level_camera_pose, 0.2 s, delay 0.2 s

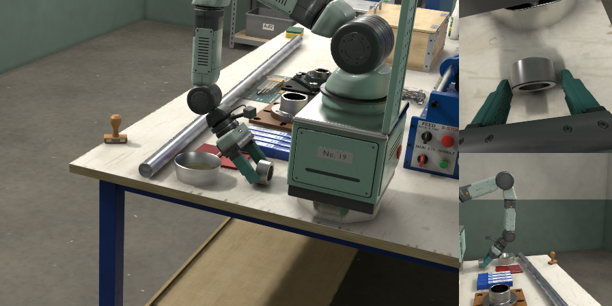R 123 755 1717, 64 72 -26, -38 0 -93, 72. Camera 1543, 3 38 92, 100 -7 0
R531689679564572474462500407072

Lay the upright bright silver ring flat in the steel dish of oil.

R531689679564572474462500407048
